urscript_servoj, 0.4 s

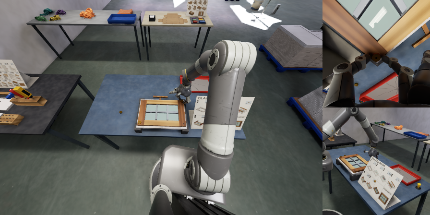R joints -5 39 8 103 -20 44 -45, 602 100 922, 1 0 -100, 63 78 0, 30, tips 0 -28 176, 30 124 158, 0 26 178, -30 123 158. Torso joints 823. Base. Head 11 57. Camera 9 170 1679, 53 11 -84, 19 -98 0
servoj([-0.0796, 0.6887, 0.1339, 1.7932, -0.3442, 0.7673, -0.7941])
rq_move(204)
set_thumb([0.000, -0.028, 0.176])
set_index([0.030, 0.124, 0.158])
set_middle([0.000, 0.026, 0.178])
set_ring([-0.030, 0.123, 0.158])
set_torso([0.823])
set_base([0.000, 0.000, 0.0000])
set_head([0.1944, 0.9955])

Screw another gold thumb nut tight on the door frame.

servoj([0.0808, 0.7162, 0.3366, 1.7877, -0.5555, 0.8057, -1.5187])
rq_move(224)
set_thumb([0.000, -0.022, 0.176])
set_middle([0.000, 0.020, 0.178])
set_ring([-0.030, 0.124, 0.157])
set_base([0.000, 0.000, -0.0002])
set_head([0.1933, 0.9960])
